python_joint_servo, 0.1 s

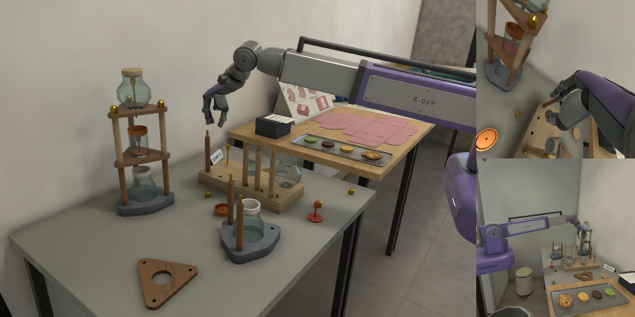R joints -1 99 159 -13 -64 23, 791 -13 255, -1 1 -100, 94 -34 -1, 27, tips 15 27 122, 23 69 123, 6 68 123, -9 31 78, -18 33 70. Torso joints 602. Base. Camera 355 941 587, 32 -86 -40, -93 -36 2
arm.servo_j([-0.013, 1.721, 0.159, -0.227, -1.123, 0.394])
arm.gripper.move(0.027)
arm.move_thumb(0.015, 0.027, 0.122)
arm.move_index(0.023, 0.069, 0.123)
arm.move_middle(0.006, 0.068, 0.123)
arm.move_ring(-0.009, 0.031, 0.078)
arm.move_little(-0.018, 0.033, 0.070)
torso.move(0.602)
base.move(0.000, 0.000, 0.000)

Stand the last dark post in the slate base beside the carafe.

arm.servo_j([0.052, 1.705, 0.195, -0.193, -1.091, 0.331])
arm.move_index(0.023, 0.069, 0.122)
arm.move_middle(0.006, 0.069, 0.123)
arm.move_ring(-0.009, 0.031, 0.077)
arm.move_little(-0.018, 0.033, 0.071)
